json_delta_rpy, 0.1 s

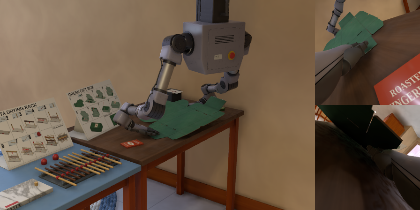R 450 -181 789, -1 47 -88, -2 88 47, 28, tips 56 104 74, 30 143 97, 5 150 106, -20 145 97, -44 122 86. L 279 272 768, 1 -20 -98, 1 98 -20, 30, tips 56 -104 74, 30 -143 97, 5 -155 100, -20 -144 98, -44 -121 87. Base. Camera -1818 1454 1707, 82 -50 -28, -52 -85 0

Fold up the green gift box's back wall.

{"right": {"position": {"x": 1.9, "y": 3.3, "z": -1.1}, "rotation": {"roll": -0.6, "pitch": 0.9, "yaw": -0.5}}, "left": {"position": {"x": 0.0, "y": 0.0, "z": 12.0}, "grip": 0.22}}
